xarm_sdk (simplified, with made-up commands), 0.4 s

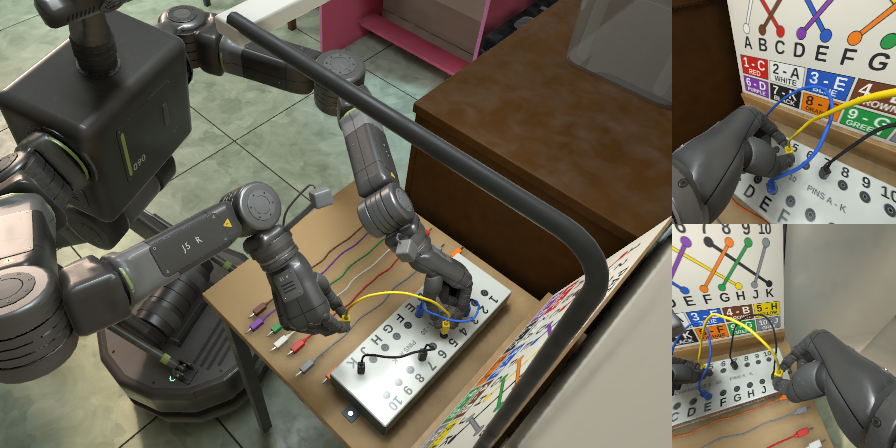R 568 -178 167, 44 29 -85, 54 -84 -1, 1, tips 16 36 124, 16 58 126, 7 45 62, -10 43 56, -22 41 51. L 715 -72 83, 21 -47 -85, -91 -42 0, 1, tips 14 -35 125, 16 -57 126, 7 -45 63, -10 -43 55, -22 -42 51. Base. Camera 714 -543 900, -24 57 -79, 92 39 0
right.set_servo_cartesian([568.3, -178.3, 167.1, -179.6, -31.5, 32.4])
right.set_gripper_position(6)
right.move_thumb(16.0, 35.9, 124.1)
right.move_index(15.7, 58.1, 125.7)
right.move_middle(6.5, 44.9, 62.5)
right.move_ring(-10.1, 43.2, 55.8)
right.move_little(-21.8, 41.5, 51.0)
left.set_servo_cartesian([714.7, -71.6, 82.8, 179.7, -31.3, -65.1])
left.set_gripper_position(6)
left.move_thumb(14.3, -35.3, 124.6)
left.move_index(15.8, -57.4, 126.1)
left.move_middle(6.5, -44.6, 62.8)
left.move_ring(-10.3, -43.2, 55.5)
left.move_little(-22.0, -42.2, 50.7)
base.move(0.0, 0.0, 0.0)

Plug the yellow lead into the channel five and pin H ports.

right.set_gripper_position(3)
right.move_thumb(16.8, 45.7, 121.1)
right.move_index(17.0, 48.5, 122.6)
right.move_middle(6.5, 44.9, 62.4)
right.move_ring(-10.4, 42.6, 55.9)
right.move_little(-21.1, 40.6, 51.7)
left.set_servo_cartesian([714.9, -72.0, 77.4, 179.7, -31.4, -65.1])
left.set_gripper_position(4)
left.move_thumb(15.7, -45.6, 121.8)
left.move_index(17.1, -45.8, 122.3)
left.move_middle(6.5, -44.8, 63.4)
left.move_ring(-10.5, -43.5, 55.4)
left.move_little(-21.6, -42.2, 50.6)
